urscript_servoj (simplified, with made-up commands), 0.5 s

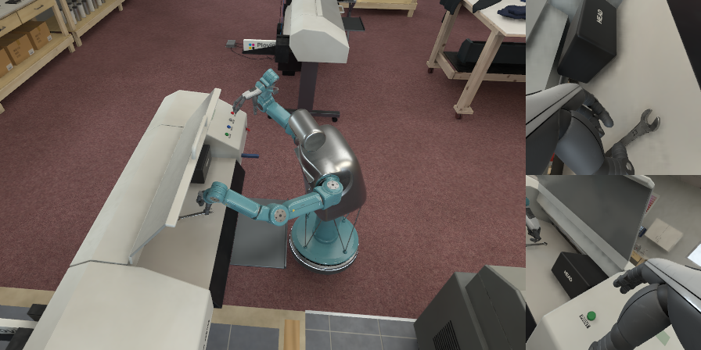R joints 126 59 -29 116 -87 107 -132, 469 -271 1125, 30 23 -93, 92 17 34, 96, tips 15 -12 123, 21 106 124, 4 106 125. L joints 110 19 -39 50 72 -89 -56, 760 189 931, 30 9 -95, -30 95 -1, 16, tips 17 -25 106, 17 -68 108, 6 -44 74. Torso joints 71. Camera 707 1205 2094, -16 -70 -69, -98 21 1
right: servoj([2.2042, 1.0378, -0.5085, 2.0162, -1.5266, 1.8590, -2.3119])
right: rq_move(0)
right: set_thumb([0.015, -0.012, 0.123])
right: set_index([0.021, 0.106, 0.124])
right: set_middle([0.004, 0.106, 0.125])
left: servoj([1.9274, 0.3403, -0.6753, 0.8741, 1.2509, -1.5487, -0.9706])
left: rq_move(214)
left: set_thumb([0.017, -0.025, 0.106])
left: set_index([0.017, -0.068, 0.108])
left: set_middle([0.006, -0.044, 0.074])
set_torso([0.071])

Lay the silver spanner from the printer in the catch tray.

right: servoj([2.2027, 1.0383, -0.5080, 2.0161, -1.5259, 1.8580, -2.3121])
left: servoj([1.9436, 0.3071, -0.6842, 0.7930, 1.2377, -1.5164, -1.0378])
left: rq_move(213)
left: set_thumb([0.016, -0.026, 0.106])
